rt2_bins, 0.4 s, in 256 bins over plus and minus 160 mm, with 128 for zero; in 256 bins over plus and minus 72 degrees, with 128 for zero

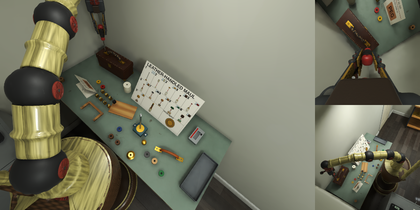R 831 180 298, -1 1 -100, -48 88 1, 31. Base. Camera 54 -276 886, 50 0 -87, 20 -97 12

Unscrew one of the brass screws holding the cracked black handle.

0 128 130 126 128 127 211 213 128 128 128
